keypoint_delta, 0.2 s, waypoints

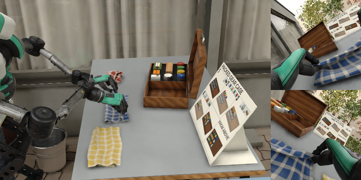R -86 831 1386, 34 93 14, 94 -35 2, 0, tips 14 37 126, 23 48 125, 7 48 125, -10 43 56, -22 42 51. L -137 840 1615, 63 77 -6, -77 62 -14, 0, tips 14 -39 125, 25 -48 125, 6 -48 125, -10 -43 56, -22 -42 51. Base. Camera 1702, -1 46 89, 100 3 0

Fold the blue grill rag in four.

R507507502488505495488507495t503520493i498492497m499493497r500500500l500500500 L498508500497502500504496501t503483494i497508497m499507497r500500500l500500500 B500500500
